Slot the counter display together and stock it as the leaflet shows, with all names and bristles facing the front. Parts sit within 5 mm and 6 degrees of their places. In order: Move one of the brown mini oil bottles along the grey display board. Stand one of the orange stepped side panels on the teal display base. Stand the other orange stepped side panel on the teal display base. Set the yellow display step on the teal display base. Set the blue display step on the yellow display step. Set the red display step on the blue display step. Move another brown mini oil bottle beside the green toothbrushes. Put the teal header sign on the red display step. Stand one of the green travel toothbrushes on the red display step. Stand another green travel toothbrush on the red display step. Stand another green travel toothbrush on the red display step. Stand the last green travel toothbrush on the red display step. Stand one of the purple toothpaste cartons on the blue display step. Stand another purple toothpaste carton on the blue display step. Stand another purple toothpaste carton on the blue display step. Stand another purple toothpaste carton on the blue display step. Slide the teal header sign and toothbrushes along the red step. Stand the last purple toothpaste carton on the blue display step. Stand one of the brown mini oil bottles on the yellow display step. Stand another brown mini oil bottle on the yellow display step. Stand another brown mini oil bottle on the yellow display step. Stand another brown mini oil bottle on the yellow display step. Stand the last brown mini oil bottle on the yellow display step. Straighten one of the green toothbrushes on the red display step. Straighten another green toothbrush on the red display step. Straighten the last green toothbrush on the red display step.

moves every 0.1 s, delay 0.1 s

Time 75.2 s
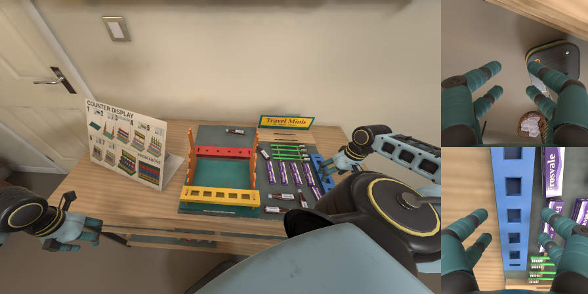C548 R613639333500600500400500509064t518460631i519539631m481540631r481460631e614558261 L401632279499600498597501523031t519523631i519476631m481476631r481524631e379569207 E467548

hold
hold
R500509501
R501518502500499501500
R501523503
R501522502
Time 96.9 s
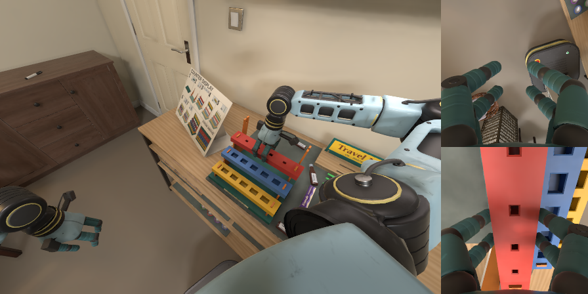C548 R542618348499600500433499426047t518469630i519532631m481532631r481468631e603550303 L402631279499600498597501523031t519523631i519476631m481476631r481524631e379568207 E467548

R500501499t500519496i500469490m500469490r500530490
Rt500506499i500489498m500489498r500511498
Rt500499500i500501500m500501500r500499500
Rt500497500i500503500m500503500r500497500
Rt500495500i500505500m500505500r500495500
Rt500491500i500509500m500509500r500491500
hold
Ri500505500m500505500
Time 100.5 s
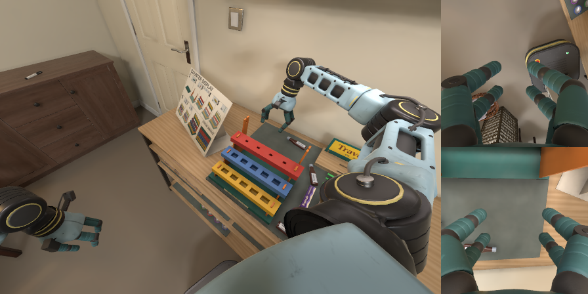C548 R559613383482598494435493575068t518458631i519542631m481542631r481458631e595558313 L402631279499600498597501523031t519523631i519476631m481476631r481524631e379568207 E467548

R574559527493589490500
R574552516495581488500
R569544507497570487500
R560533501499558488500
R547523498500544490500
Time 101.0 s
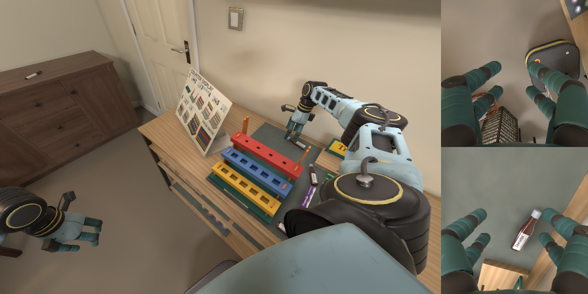C548 R590636392492600498549505587068t518458631i519542631m481542631r481458631e588565318 L401631279499600498597501523031t519523631i519476631m481476631r481524631e379568207 E467548

R532514497501529493500
R517507498501515496500
hold
hold
hold
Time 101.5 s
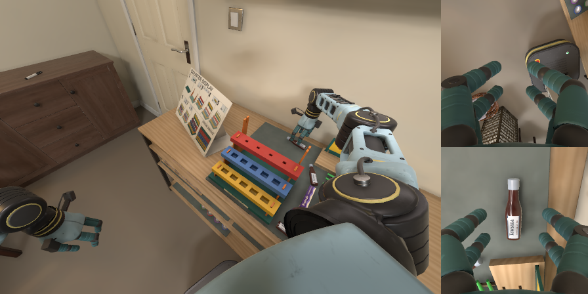C548 R601641392499600499575501566068t518458631i519542631m481542631r481458631e586567319 L401631279499600498597501523031t519523631i519476631m481476631r481524631e379568207 E467548

hold
hold
hold
R499498498
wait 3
R500499498t500509500i500490500m500490500r500510500
Rt500511500i500488500m500488500r500512500
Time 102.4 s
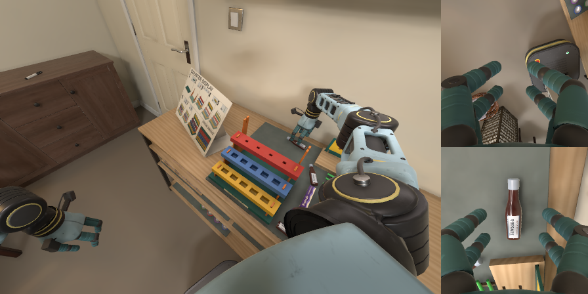C548 R601641392500600500575500566068t518458631i519542631m481542631r481458631e587567319 L401631279499600498597501523031t519523631i519476631m481476631r481524631e379568207 E467548

Rt500511500i500488500m500488500r500512500
Rt500502500i500497500m500497500r500503500
Rt500510498i500485497m500485497r500515497
Rt500502500i500498500m500498500r500502500
Rt500512497i500483496m500483496r500517496
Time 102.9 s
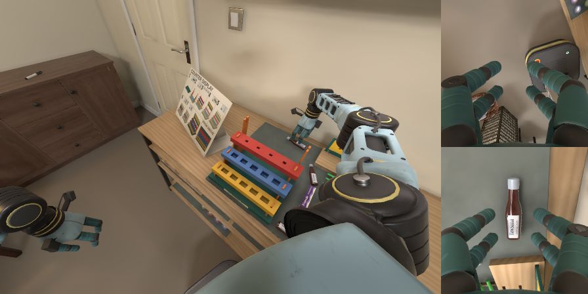C548 R601641392500600500575500566038t518472631i519527630m481527630r481473630e587567319 L401631279499600498597501523031t519523631i519476631m481476631r481524631e379568207 E467548

Rt500500501i500502501m500502501r500498501
Rr500498501
Rt500496501
hold
hold
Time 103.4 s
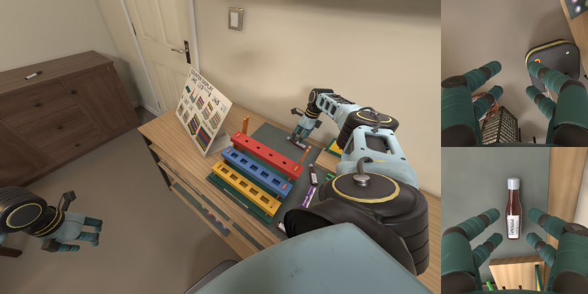C548 R601641392500600500575500566036t518474631i519526631m481526631r481474631e587567319 L401631279499600498597501523031t519523631i519476631m481476631r481524631e379568207 E467548

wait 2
R499502498
R499510497500501499500
R499517497500502499500
R499519497
R499517498501501500500
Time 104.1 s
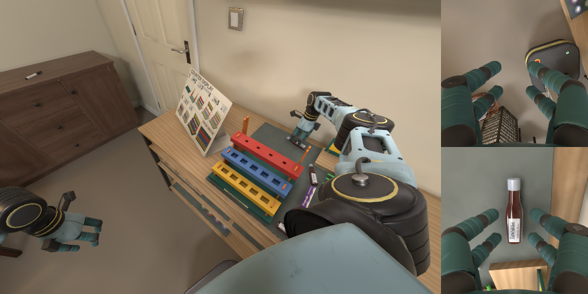C548 R601645391500600499576500565037t518473631i519526631m481526631r481474631e586568319 L401631279499600498597501523031t519523631i519476631m481476631r481524631e379568207 E467548

R500515498
R500512498
hold
hold
hold
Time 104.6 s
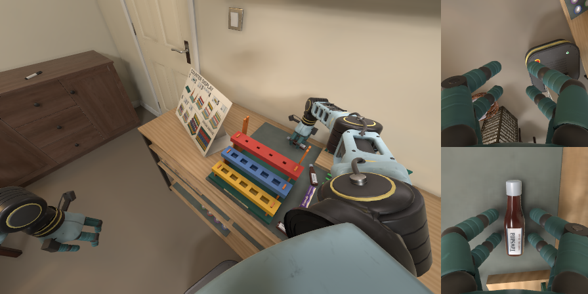C548 R601651391500600500577500564037t518473631i519526631m481526631r481474631e583572320 L401631279499600498597501523031t519523631i519476631m481476631r481524631e379568207 E467548

R499499498
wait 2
Rt500509500i500495500m500495500r500505500
Rt500510500
Rt500505500
Rt500503500i500495500m500495500r500505500
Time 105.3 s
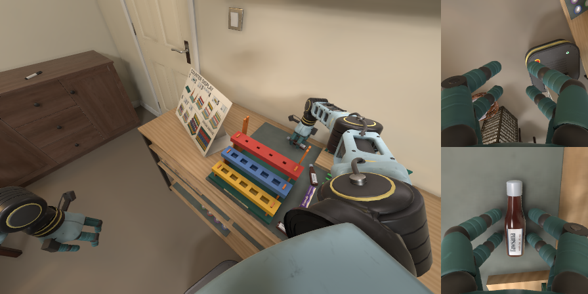C548 R601651391500600500577500564028t518480631i519524631m481524631r481477631e583572320 L401631279499600498597501523031t519523631i519476631m481476631r481524631e379568207 E467548

Ri500495500m500495500r500505500
Ri500497499m500497499r500503499
Rt500511496i500484494m500482494r500517494
Rt500519491i500472486m500470485r500529485
R500495498t500519491i500472486m500470485r500530485
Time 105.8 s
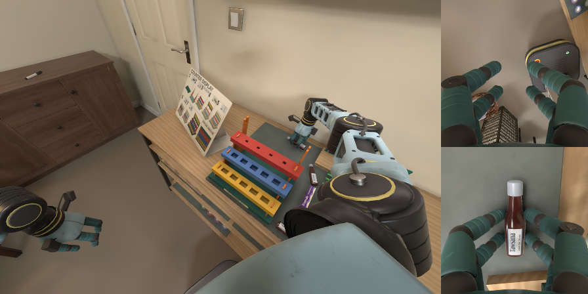C548 R601651391500600500577500564020t518483631i519519630m481520631r481480631e583572320 L401631279499600498597501523031t519523631i519476631m481476631r481524631e379568207 E467548

R500486498t500516492i500475488m500472486r500528486
R502477494500503500500t500514494i500477490m500474488r500525489
R506474485500508500500t500509497i500484494m500481492r500518493
R511476473500514500500t500511496i500482492m500479491r500520491
R516481459500519501500t500513495i500479491m500476489r500524490
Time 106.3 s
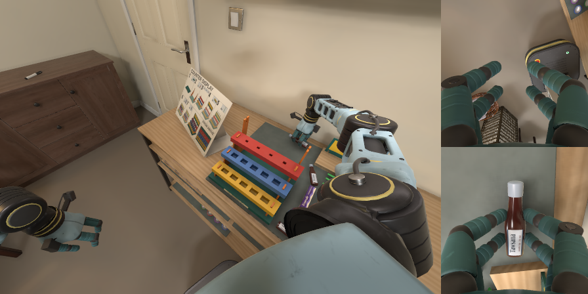C548 R601645389501600500579499562017t519484630i519517630m481519631r481481630e589568317 L402631279499600498597501523031t519523631i519476631m481476631r481524631e379568207 E467548

R520485448500522501500t500515494i500476489m500473487r500526488
R522488440499524501500t500516493i500475488m500472486r500527487e533453460
R523491436499525501500i500476488e525455461
R524494435499525502500t500515494i500476489m500473487
R526497434499524501500
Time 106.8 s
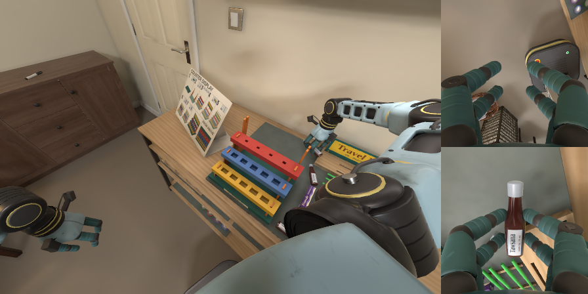C548 R609639369501600501594498535016t519485630i519517630m481519631r481481630e604549301 L401631279499600498597501523031t519523631i519476631m481476631r481524631e379568207 E467548

R526498435499524501500
R526499436499524501500
R527500437499524501500
R527501438500524501500
R528501438500524500500
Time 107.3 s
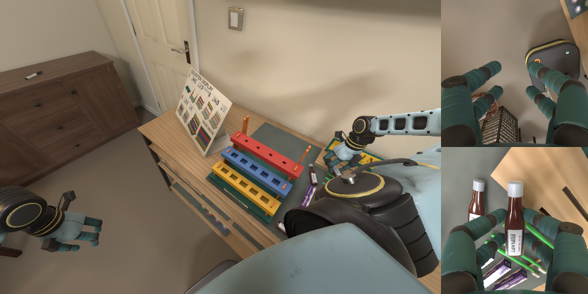C548 R620639342501600500600499500016t519485630i519517630m481519631r481481630e608533285 L401631279499600498597501523031t519523631i519476631m481476631r481524631e379568207 E467548

R528501438500524500500
R529501438499524500500
R529502438499524500500
R529503439499523500500
R528504441499523500500
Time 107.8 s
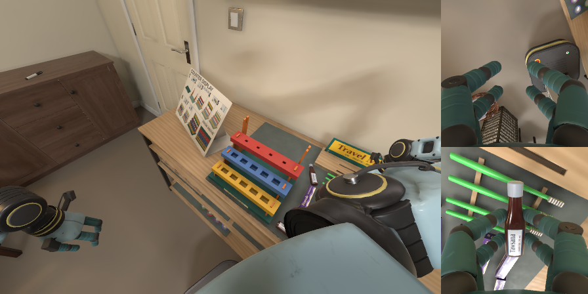C548 R632640315500600500593500464016t519485630i519517630m481519631r481481630e608526272 L401631279499600498597501523031t519523631i519476631m481476631r481524631e379568207 E467548

R526505446500522500500
R521507455500520500500
R515508467500516500500
R510506478499511500500
R505504489499506500500
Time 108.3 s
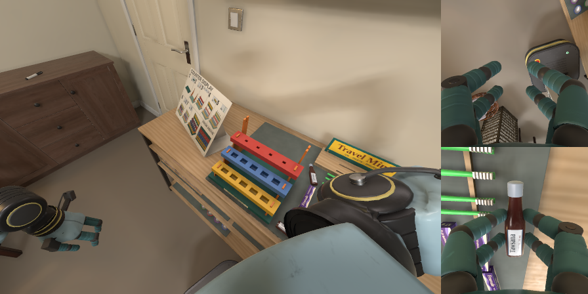C548 R642643294500600501578500437016t519485630i519517630m481519631r481481630e608527262 L401631279499600498597501523031t519523631i519476631m481476631r481524631e379568208 E467548

hold
hold
hold
R499499499500500499500
hold
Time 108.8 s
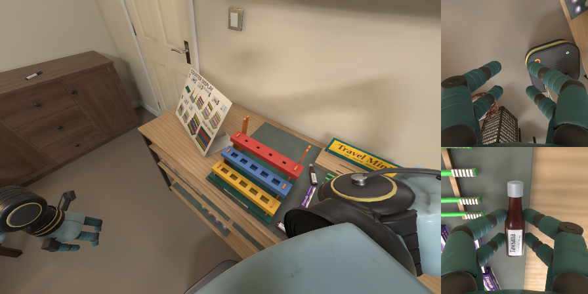C548 R643644291500600500574500433016t519485630i519517630m481519631r481481630e608528262 L401631279499600498597501523031t519523631i519476631m481476631r481524631e379568208 E467548

R500503500
R500512500501499501500
R500519501
R500520500501499501500
R500515500t500514494i501477489m501473487
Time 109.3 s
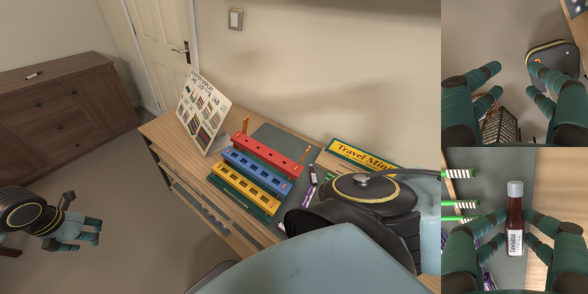C548 R643648291499600500575501433016t519485630i519517630m481519631r481481630e610530262 L401631279499600498597501523031t519523631i519476631m481476631r481524631e379568208 E467548

hold
hold
R499500499
hold
hold
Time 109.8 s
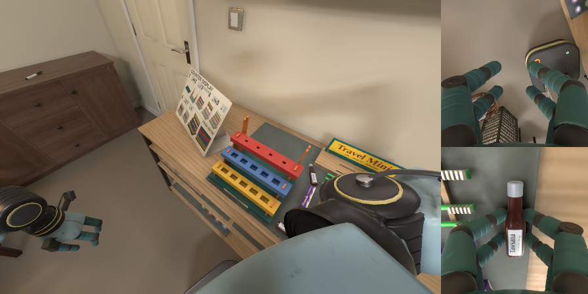C548 R643651292499600501575501434016t519484630i519517630m481519631r481481630e611533263 L401631279499600498597501523031t519523631i519476631m481476631r481524631e379568208 E467548

R500500499501500500500
Rt499513495i501480491m501476489r501523489
Rt500505498i500491497m500490496r500510496
Rt500499500i500501500m500501500r500499500
Rt500497500i500503500m500503500r500497500
Rt500497500i500504500m500504500r500497500
